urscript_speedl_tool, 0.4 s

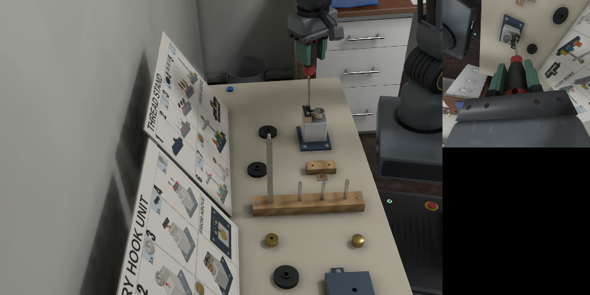R 162 550 984, 0 100 -2, -86 -1 -51, 32. Base. Camera 807, -5 63 77, 100 8 0

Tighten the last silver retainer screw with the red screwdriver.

speedl(in_tool([-0.001, -0.001, 0.000, 0.01, -0.01, -1.99]), a=5)
rq_move(196)
set_base([0.000, 0.000, 0.000])
